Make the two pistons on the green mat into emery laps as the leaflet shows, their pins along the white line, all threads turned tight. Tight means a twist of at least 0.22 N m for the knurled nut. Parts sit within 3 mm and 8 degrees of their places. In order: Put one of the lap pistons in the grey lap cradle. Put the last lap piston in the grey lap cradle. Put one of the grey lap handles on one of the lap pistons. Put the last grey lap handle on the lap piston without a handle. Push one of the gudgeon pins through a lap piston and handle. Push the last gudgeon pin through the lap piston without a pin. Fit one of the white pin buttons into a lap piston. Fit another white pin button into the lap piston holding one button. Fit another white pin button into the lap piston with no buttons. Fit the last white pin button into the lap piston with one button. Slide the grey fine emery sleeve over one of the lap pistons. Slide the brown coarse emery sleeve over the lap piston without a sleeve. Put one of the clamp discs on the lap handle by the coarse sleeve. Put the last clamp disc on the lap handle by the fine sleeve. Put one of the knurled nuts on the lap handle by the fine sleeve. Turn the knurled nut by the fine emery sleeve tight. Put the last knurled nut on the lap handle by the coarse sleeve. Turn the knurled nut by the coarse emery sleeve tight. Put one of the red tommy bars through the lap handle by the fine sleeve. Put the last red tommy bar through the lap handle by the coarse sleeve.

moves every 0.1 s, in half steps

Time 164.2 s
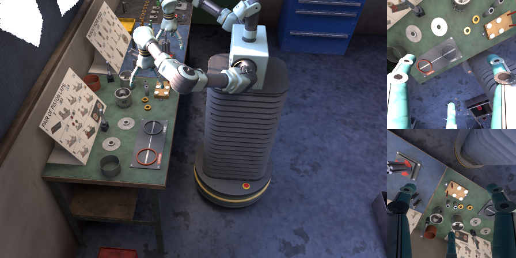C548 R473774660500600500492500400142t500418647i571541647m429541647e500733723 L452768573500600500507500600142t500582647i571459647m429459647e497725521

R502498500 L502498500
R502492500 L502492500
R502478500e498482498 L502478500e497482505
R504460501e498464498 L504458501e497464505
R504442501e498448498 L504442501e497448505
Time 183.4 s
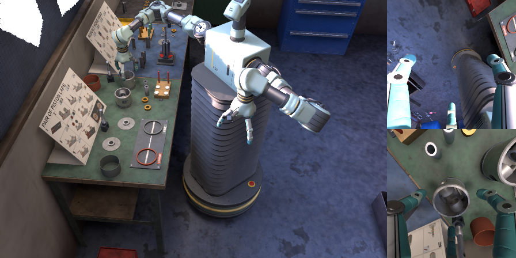C548 R408823656500600500410500457108t500438647i554531646m446531646e456753707 L552753485500600500401500515142t500582647i571459647m429459647e614724471

R502546502
R502542502
R502530500
R502516500
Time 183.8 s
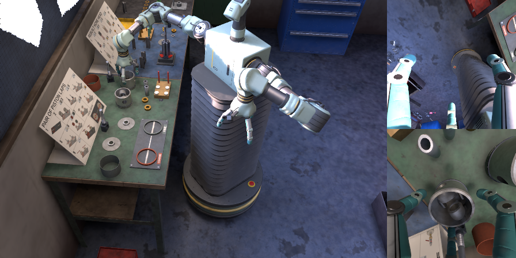C548 R408830656500600500410500456108t500438647i554531646m446531646e455755706 L551753485500600500401500515142t500582647i571459647m429459647e614724471

R502506500
hold
hold
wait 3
Rt500508500i495497500m505497500
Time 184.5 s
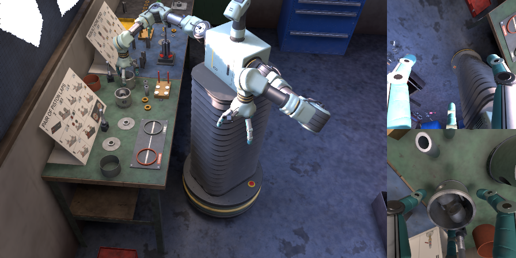C548 R408831656500600500410500456108t500438647i554531646m446531646e455755706 L552753485500600500401500515142t500582647i571459647m429459647e614724471

hold
Rt500505500i495497500m505497500
Ri495497500m505497500
Rt500499500i495497500m505497500
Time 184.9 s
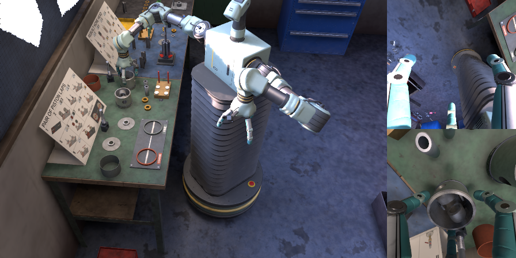C548 R408831656500600500410500456094t500445647i548528646m452528646e455755706 L552753485500600500401500515142t500582647i571459647m429459647e614724471

Rt500501500i495497500m505497500
Rt500502500i495497500m505497500
Rt500503500i496497500m501500500
Rt500504500i500500501
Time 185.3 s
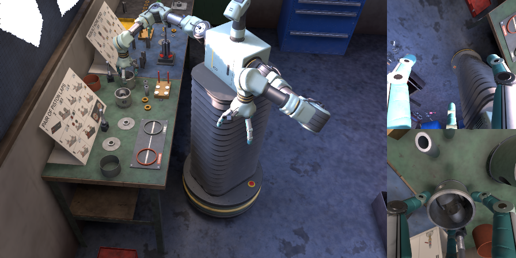C548 R408831656500600500410500456087t500448647i544525647m455526646e455755706 L551753485500600500401500515142t500582647i571459647m429459647e614724471

Rt500505500i500501500
Rt500501500i498499500m502499500
Rt500510499i484490497m515491498
Rt500522496i471483492m529483493
Rt500529493i463478486m537479487
Ri463479487m536480488
hold
Rm536480488
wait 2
R502480500498500500500
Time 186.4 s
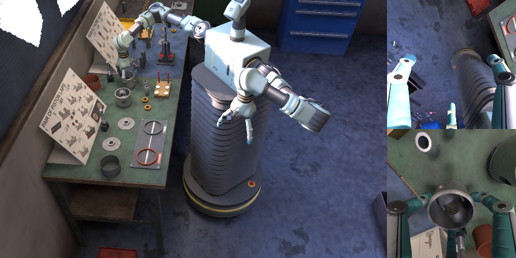C548 R408831656500600500410500456082t500451646i542524646m457525646e455755706 L551753485500600500401500515142t500582647i571459647m429459647e614724471

R502460500498498500500
R503420496498490502500
R508384491500478502500
R518356471500456502500
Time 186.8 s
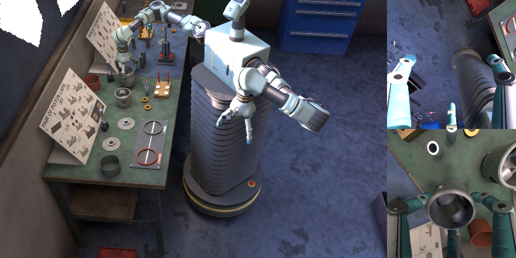C548 R408819655500600499413500450082t500451646i542524646m457525646e456753707 L551753485500600500401500515142t500582647i571459647m429459647e614724471

R531354447500434500500
R546380416500410500500
R557418391502390500500
R565456375502376502500
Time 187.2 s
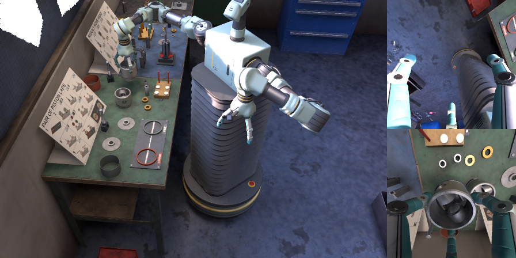C548 R416802641500600500449500414082t500451646i542524646m457525646e452752703 L551753485500600500401500515142t500582647i571459647m429459647e614724471

R568484369502370502500e439528420
R571498364500376500500e436534405
R576506361500386500500e435536390
R577508357500406500500e436538376
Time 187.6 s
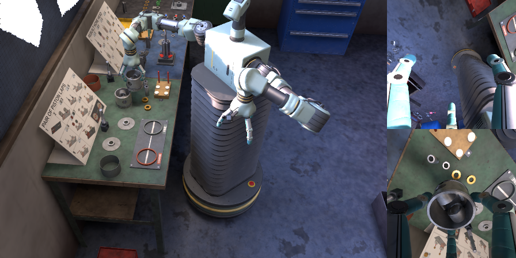C548 R427803619499600500516500401082t500451646i542524646m457525646e442757689 L551753485500600500401500515142t500582647i571459647m429459647e614724471

R579510355500428500500e440534365
R578510353500454500500m537481488e446528356
R577510355498474500500e456520348
R577512355
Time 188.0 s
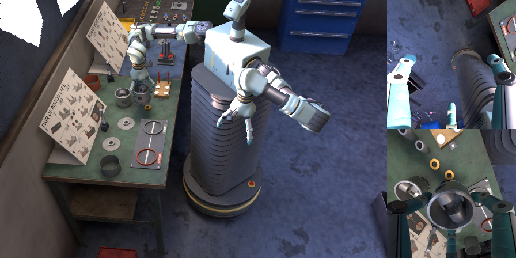C548 R439806595500600500542500409082t500451646i542524646m458525646e433762666 L551753485500600500401500515142t500582647i571459647m429459647e614724471

R576516359
R572530368500498500500
R563544382e504542364
R547558414
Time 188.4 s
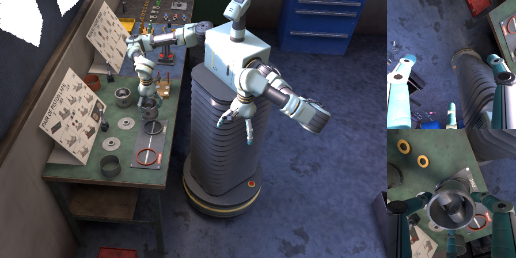C548 R450812573500600500543500410082t500451646i542524646m458525646e431766641 L552753484500600500401500515142t500582647i571459647m429459647e614724471

R529564449
R515552479
R507536495
R502516500
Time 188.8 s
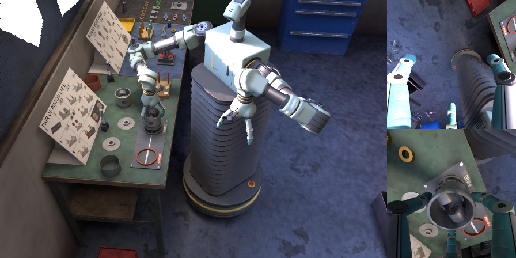C548 R453822568500600500543500410082t500451646i543524646m458525646e433775634 L552753484500600500401500515142t500582647i571459647m429459647e614724471

R502504502
hold
hold
hold
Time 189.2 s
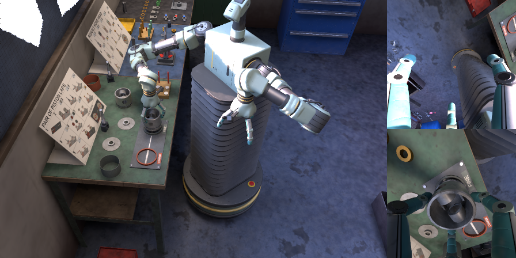C548 R453823568500600500543500410082t500451646i543524646m458525646e434776634 L552753484500600500401500515142t500582647i571459647m429459647e614724471

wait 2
Ri463480487
hold
R499492504
R499492506
hold
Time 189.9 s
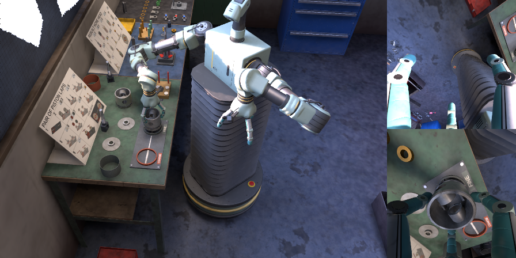C548 R453822568500600500543500410082t500451646i542524646m458525646e433776635 L552753484500600500401500515142t500582647i571459647m429459647e614724471

hold
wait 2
R502496502
R504502503
R504514503
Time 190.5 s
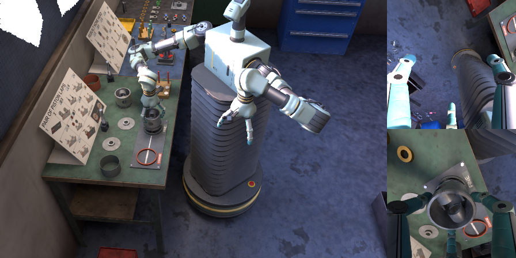C548 R453823568500600500543500410082t500451646i542524646m458525646e434776635 L552753484500600500401500515142t500582647i571459647m429459647e614724471

R504524503
R502528502
R502524502
R502516502
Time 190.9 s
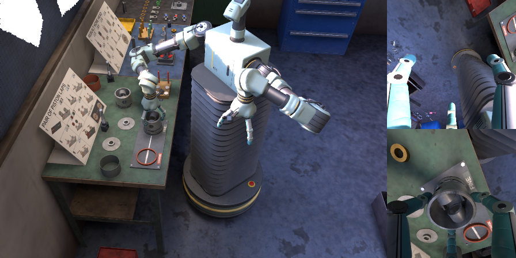C548 R453827568500600500543500410082t500451646i542525646m458525646e435780635 L552753484500600500401500515142t500582647i571459647m429459647e614724471

hold
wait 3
R502502502t500514498i480490496m520490496
Rt500501500i500500501m500500501
Rt500499500i501501500m499501500
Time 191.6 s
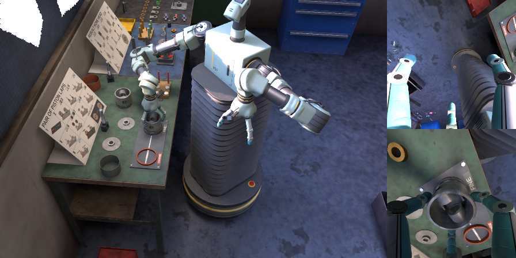C548 R453829568500600500543500410085t500449646i544525647m456526647e435781635 L552753484500600500401500515142t500582647i571459647m429459647e614724471

Rt500498500i502501500m498501500
Rt500497500i502502500m498502500
Rt500493500i506504500m494503500
Rt500489500i509505500m491505500
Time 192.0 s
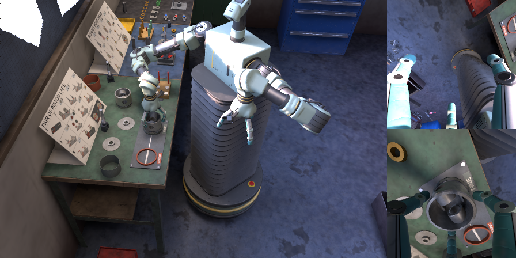C548 R453830568500600500543500410096t500443646i548528647m452528647e436782635 L552753484500600500401500515142t500582647i571459647m429459647e614724471

Rt500492500i507504500
Rt500497500m496502500
hold
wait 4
R499482504e499494496
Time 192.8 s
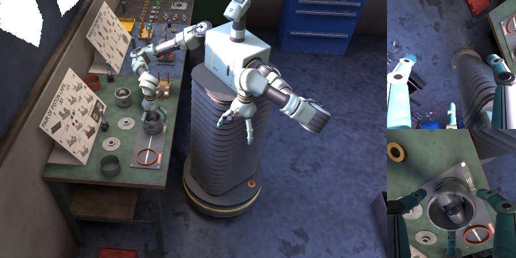C548 R453830568500600500543500410108t500438646i553531647m447531647e436782635 L552753484500600500401500515142t500582647i571459647m429459647e614724471

R499466504500502502500e493480496
R491442512e485460503
R481430525500506500500
R454436554500514500500
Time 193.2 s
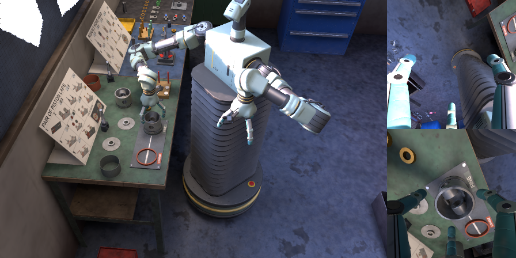C548 R451821570499600500541500409108t500438646i553531647m447531647e433776636 L552753484500600500401500515142t500582647i571459647m429459647e614724471

R428454581500522500500
R407474603500534500500e498476616
R399484614500546500500e508484620
R396490617500556500500
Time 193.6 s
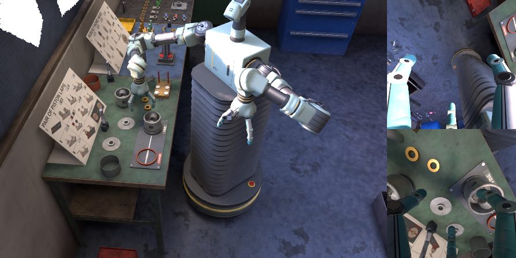C548 R436817586499600500522500403108t500438646i553531647m447531647e432770653 L552753485500600500401500515142t500582647i571459647m429459647e614724471

R396494617500562500500
R394496617500562500500
R396498615500556500500
R402504608500544500500
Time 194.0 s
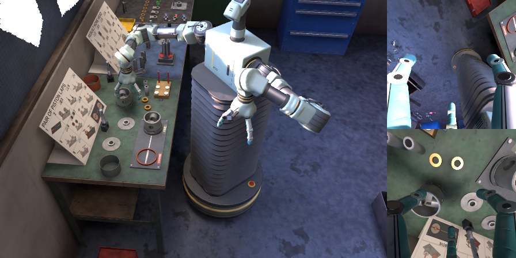C548 R419816605500600500489500401108t500438646i553531647m447531647e436767671 L552753485500600500401500515142t500582647i571459647m429459647e614724471

R412510598500530500500
R435520574500518500500
R459522549500510502500
R480518527500506502500
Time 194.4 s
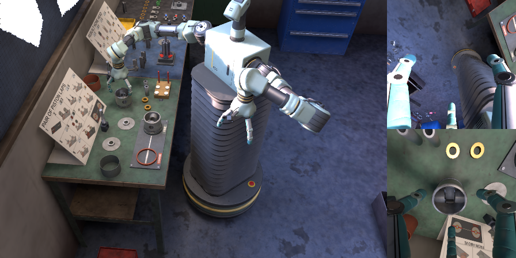C548 R408820617500600500478500403108t500438646i553531647m447531647e439766679 L552753485500600500401500515142t500582647i571459647m429459647e614724471

hold
hold
hold
R502498500
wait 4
R502498498
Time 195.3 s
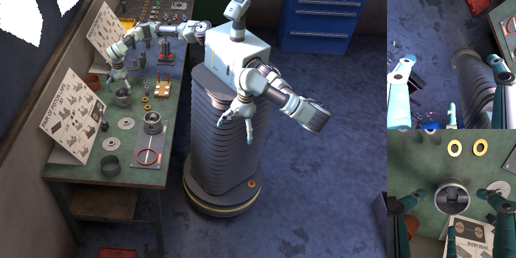C548 R407821617499600500477500403108t500438646i553531647m447531647e440767680 L552753485500600500401500515142t500582647i571459647m429459647e614724471

hold
hold
hold
R502510498e500514492
R503524496502498498500e500524488
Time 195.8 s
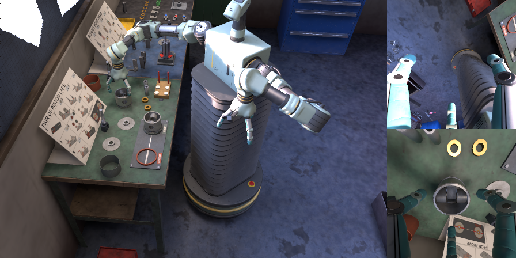C548 R407821617499600500477499403108t500438646i553531647m447531647e439767680 L552753485500600500401500515142t500582647i571459647m429459647e614724471

R502542498
R502548500
R502544500
R504532501
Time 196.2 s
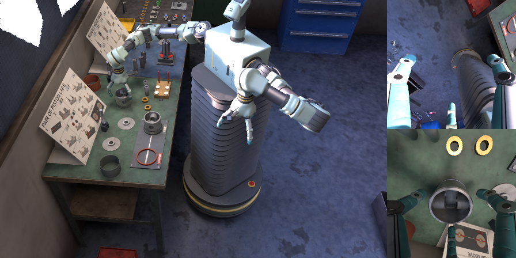C548 R407828617500600501477501403108t500438646i553531647m447531647e440772679 L552753485500600500401500515142t500582647i571459647m429459647e614724471

R502518500
R502506502
hold
hold
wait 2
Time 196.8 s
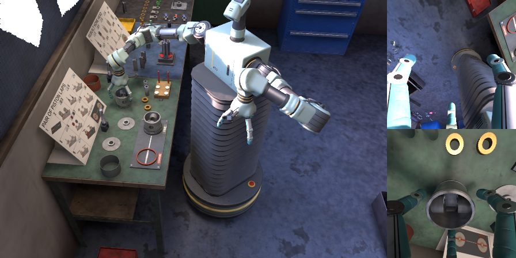C548 R407831617500600501477501403108t500438646i553531647m447531647e440773679 L552753485500600500401500515142t500582647i571459647m429459647e614724471

hold
R502498502t500508500i496497500m504497500
R501498504
Ri496497500m504497500
Rt500501500i495498500m504498500
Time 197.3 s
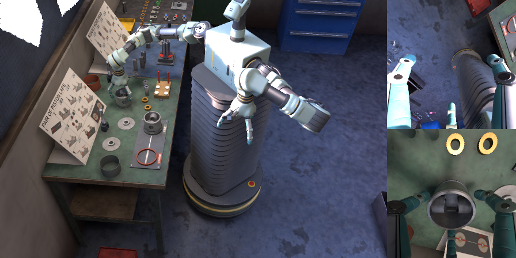C548 R407831617500600501477501403096t500446646i549528647m451528647e441773679 L552753485500600500401500515142t500582647i571459647m429459647e614724471

Ri495498500m504498500
Ri495498500m504498500
Rt500502500i496497500m504498500
Rt500503500i496497500m504498500
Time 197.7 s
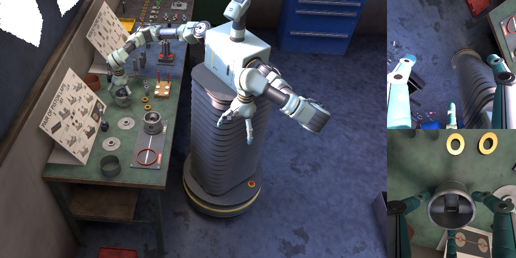C548 R407831617500600501477501403089t500446646i544526647m455526647e441773679 L552753485500600500401500515142t500582647i571459647m429459647e614724471

Rt500504500i500499500m504497500
Rt500505500m500499500
Rt500505500m499500500
Rt500510499i486492498m513493498
Rt500520497i472484494m528484494
Rt500529493i462479487m538478487
R502488500m537479487
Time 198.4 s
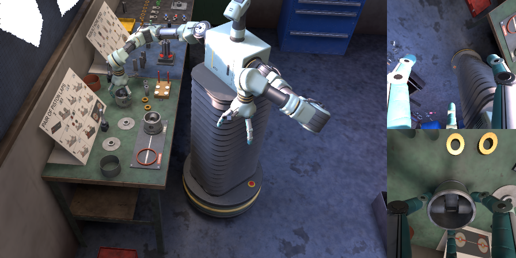C548 R407831617500600501477501403082t500451646i543524646m457524646e441773679 L552753485500600500401500515142t500582647i571459647m429459647e614724471

R502474502
R503456486
R504436460498504502500
R508434420498508502500
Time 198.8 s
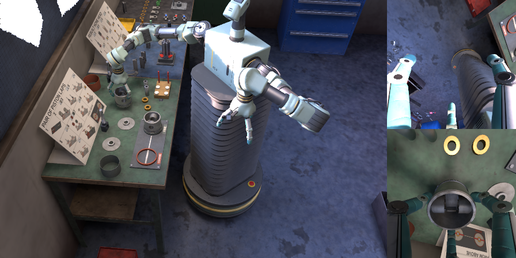C548 R408825614500600500476500403082t500451646i542524646m457524646e439771678 L551753485500600500401500515142t500582647i571459647m429459647e614724471

R511440386500512500500
R514458362500518500500
R514470352500524500500
R517478348500528500500
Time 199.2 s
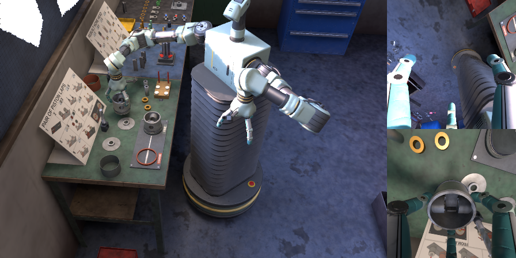C548 R409820591501600500466501406082t500451646i542524646m457524646e433769660 L551753484500600500401500515142t500582647i571459647m429459647e614724471

R523480350500530502500e483498354
R533482352500530502500e493498356
R544482356500528502500e501494357
R554482358500524500500m537480488e509486361
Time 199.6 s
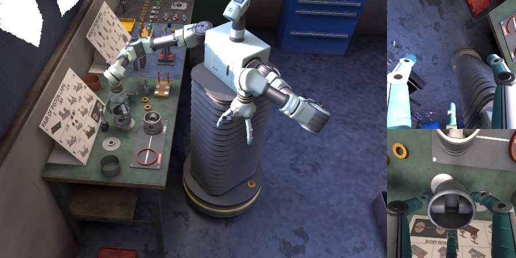C548 R414818567501600501451501413082t500451646i542524646m457524646e431768637 L551753485500600500401500515142t500582647i571459647m429459647e614724471

R563482362500520500500
R574482368
R583484374498508502500
R592484380
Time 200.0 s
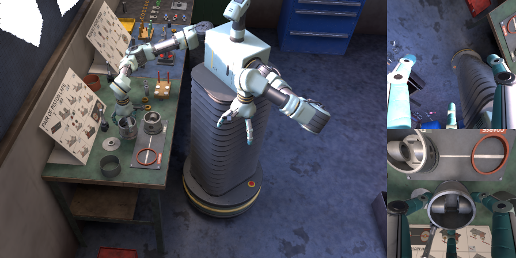C548 R426817544501600501444501417082t500451646i542524646m457525646e434765616 L552753484500600500401500515142t500582647i571459647m429459647e614724471

R598484383
R599486390e551494384
R595490395
R582502411
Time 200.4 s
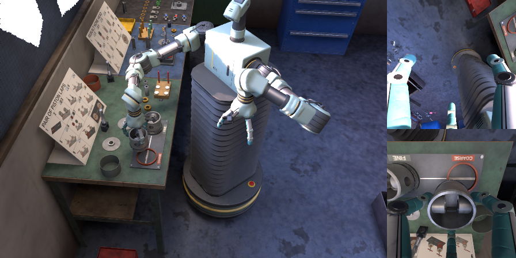C548 R442816526500600501444501417082t500451646i542524646m457525646e442764598 L552753484500600500401500515142t500582647i571459647m429459647e614724471

R563518431
R542526458i463481487m537481487
R522526482
R509516496
